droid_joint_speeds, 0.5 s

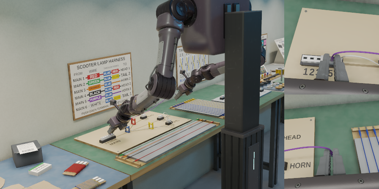R joints -4 35 -22 90 -8 -29 39, 539 -265 895, 71 8 -70, 12 -99 0, 4. L joints -15 25 -18 88 10 -27 31, 477 287 839, 70 9 -71, 13 -99 0, 9. Torso joints 918. Base. Camera -939 1242 1442, 75 -62 -24, -65 -76 -5

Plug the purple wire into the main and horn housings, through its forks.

[0.01, 0.00, 0.00, -0.02, -0.01, 0.01, 0.00, 1.00, 0.01, -0.06, 0.10, 0.45, -0.34, -0.84, 0.07, 0.91, 0.000, 0.000, 0.000, 0.000]
